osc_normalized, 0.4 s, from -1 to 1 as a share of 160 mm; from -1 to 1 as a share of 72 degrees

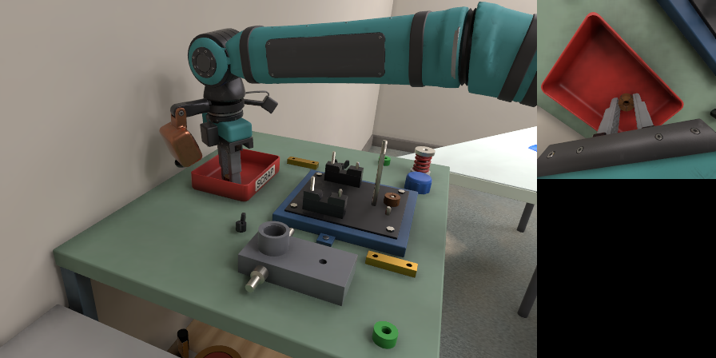R 948 121 868, -3 -8 -100, -95 31 0, 24. Camera 467 611 1190, 56 -71 -43, -77 -63 4

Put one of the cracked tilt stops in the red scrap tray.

[-0.002, 0.001, -0.004, 0.000, 0.000, 0.000, 0.27]
